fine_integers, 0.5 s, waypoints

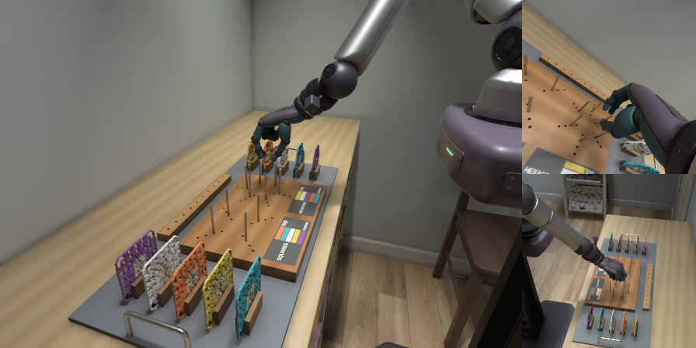R 498 -86 138, 18 0 -98, 98 0 18, 15, tips 15 32 124, 24 63 125, 6 63 125, -10 40 65, -22 39 59. Base. Camera 277 588 421, 30 -85 -43, -94 -34 0
49842,-8623,13821,21294,21305,1948,1524,1507,3243,12379,2380,6266,12478,610,6267,12472,-1003,4021,6545,-2152,3935,5922,0,0,0

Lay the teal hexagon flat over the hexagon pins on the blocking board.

47832,-17938,13824,21078,21123,2286,1357,1513,3369,12402,2394,6228,12541,631,5994,12472,-996,4018,6572,-2139,3909,5921,-12,5,0
